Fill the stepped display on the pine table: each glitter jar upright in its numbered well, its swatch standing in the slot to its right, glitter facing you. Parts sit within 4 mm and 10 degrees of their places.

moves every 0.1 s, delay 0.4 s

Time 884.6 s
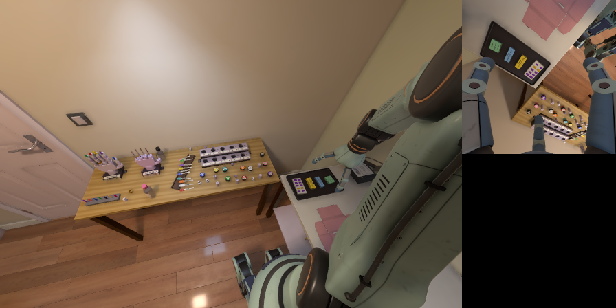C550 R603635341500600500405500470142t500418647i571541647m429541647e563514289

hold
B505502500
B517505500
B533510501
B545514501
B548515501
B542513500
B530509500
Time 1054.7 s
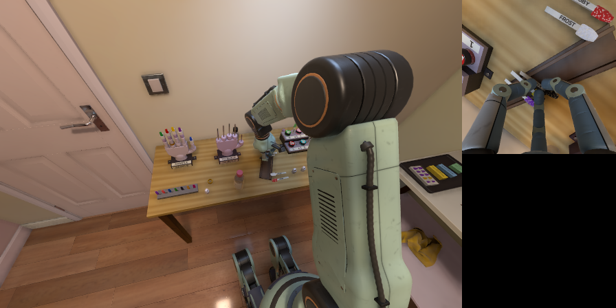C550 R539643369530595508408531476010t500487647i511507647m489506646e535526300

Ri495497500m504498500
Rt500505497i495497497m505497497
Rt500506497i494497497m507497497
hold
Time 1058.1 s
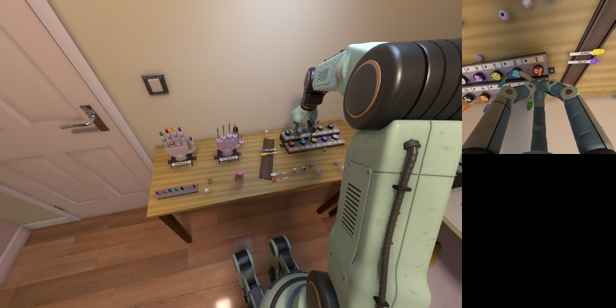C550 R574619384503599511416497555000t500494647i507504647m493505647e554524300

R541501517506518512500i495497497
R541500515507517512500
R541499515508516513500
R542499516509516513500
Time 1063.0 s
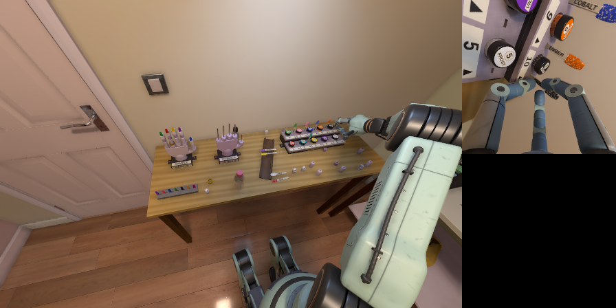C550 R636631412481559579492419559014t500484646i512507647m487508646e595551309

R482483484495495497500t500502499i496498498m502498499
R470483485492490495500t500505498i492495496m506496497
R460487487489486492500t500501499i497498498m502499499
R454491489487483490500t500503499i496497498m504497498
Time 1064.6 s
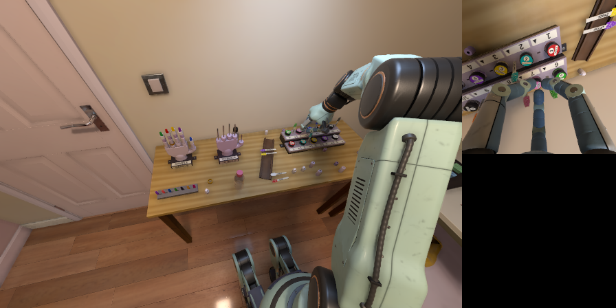C550 R579622391487597520416479550011t500486647i511506647m488506647e558527303

R453512489493478483500
R456515490494480485500
R465515493496484489500
R477513495497490493500
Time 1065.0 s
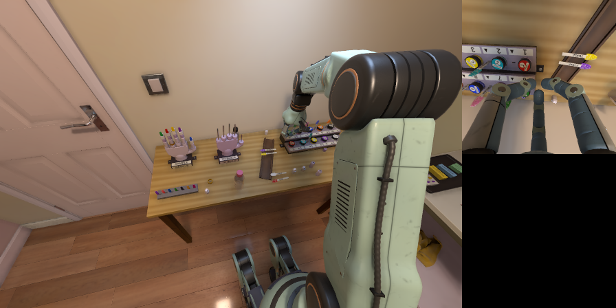C550 R557625385510599506402509519011t500486647i511506647m488506647e544527303

R488509497498495497500
hold
hold
hold
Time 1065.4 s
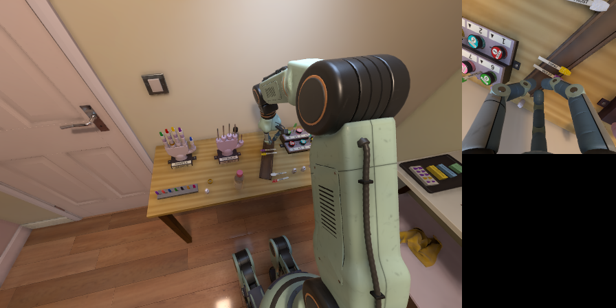C550 R540631381529596504405530492011t500486647i511506647m488506647e535529304

R502504496
R504508492500499500500
R506512488
R507516485
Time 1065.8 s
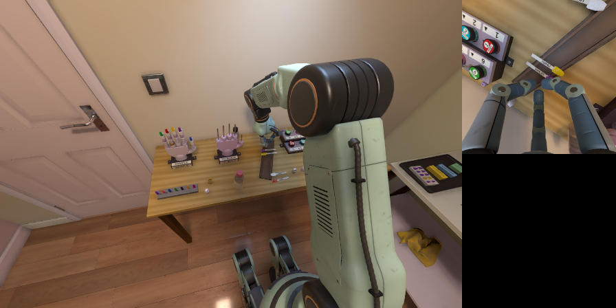C550 R538633381531595504406531489011t500486647i511506647m488506647e535530304

R505518488
R503517493
R501512498
R501508500
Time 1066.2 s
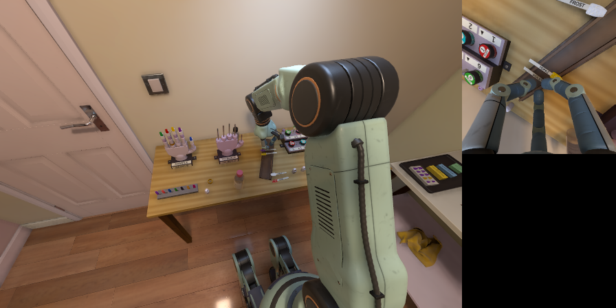C550 R540637377531595504406531488011t500486647i511506647m488506647e535528303

R500504500500499500500
R500502500
hold
Rt500505500i495498500m505497500
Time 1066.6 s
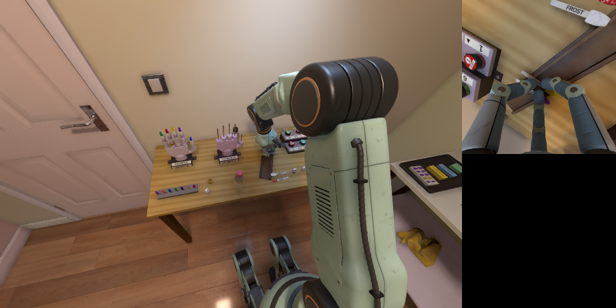C550 R541643374531595504406531488011t500486647i511506647m488506647e535530304

hold
Rt500505500i495497500m506497500
Rt500505500i495497499m506497499
Ri497498499m503499499
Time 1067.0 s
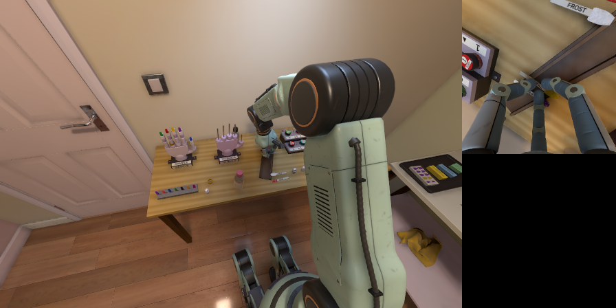C550 R541644374531595505406531487009t500487647i511506647m489506647e535530305

Rt500504498i493497497m507496496
Rt500505497i493497496m507496496
Ri493496497
Ri494497497
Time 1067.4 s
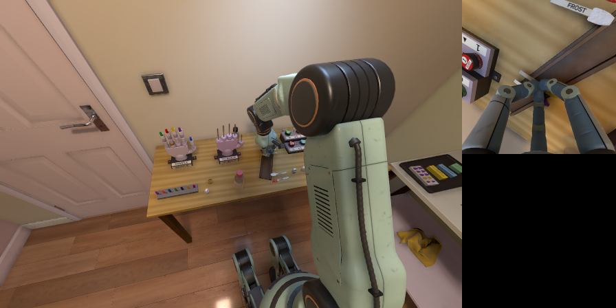C550 R541644374531595505406531487000t500492647i507504647m493504648e535530305

R501500500m507497497
R501496500500501500500
R504491500500502501500
R513483501502507504500
R524476502503515508500
R536475504504524514500
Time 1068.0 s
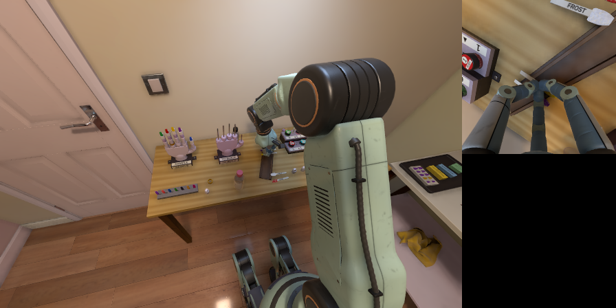C550 R542643374531595504406531487000t500493647i506503647m493503648e535530304

R545477505506530519500
R550479506508533521500
R551481507508533521500
R551484508509532521500
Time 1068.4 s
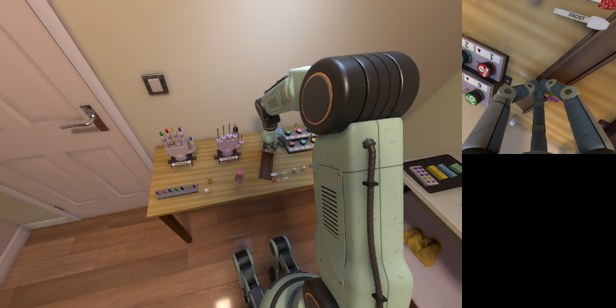C550 R549635375523597503403522504000t500493647i507504647m493503648e542525301

R551487509510532521500t500504498
R552491510512532522500
R552495513513531521500
R550500516513529520500
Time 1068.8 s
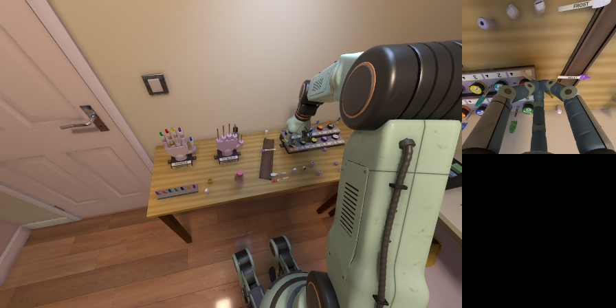C550 R569627378494599510414490551000t500493647i507504647m493503648e555523298

R548505518513527521500
R542512520512524519500
R535518520511520516500
R524518517508514511500
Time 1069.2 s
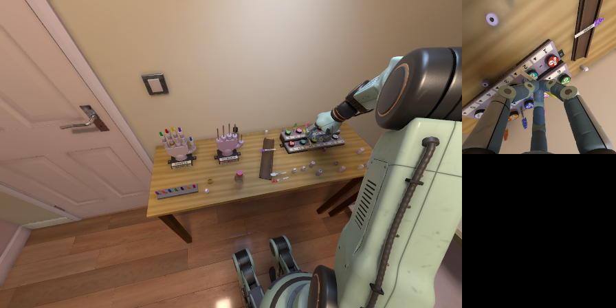C550 R592623384473590535455457578000t500492647i507504647m493503648e569526299

R513514512504507506500
R503508506502503502500
R500504502501501501500
hold
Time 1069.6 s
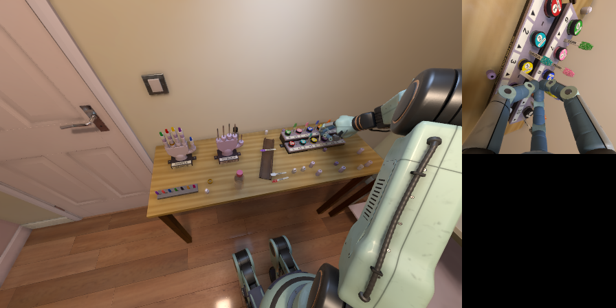C550 R609628393466574558496437578000t500492647i507504647m493503648e581535303

hold
R500503501500501500500
R501506502500502501500i494498497
R501506503
